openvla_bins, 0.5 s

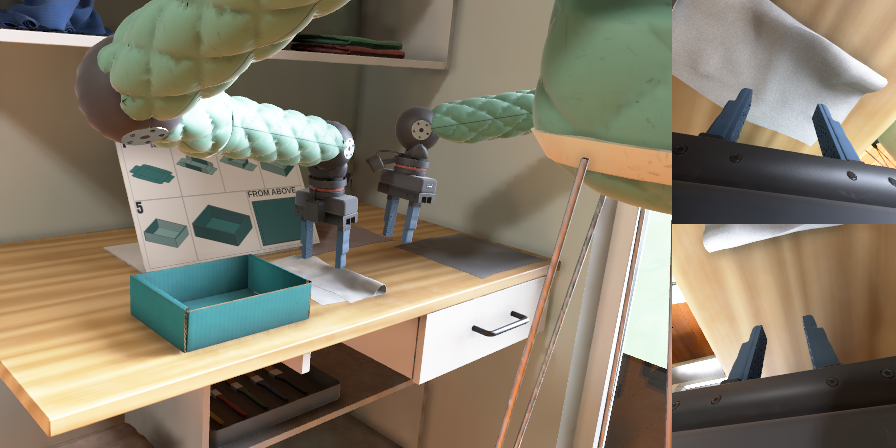R 123 19 1307, -17 97 17, -65 -24 72, 41. L -23 60 1225, -5 96 28, 81 21 -55, 67. Base. Camera 1221, 7 -97 -25

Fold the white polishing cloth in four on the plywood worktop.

128 128 128 128 128 128 94 141 128 114 141 65 108 127 128 128 128
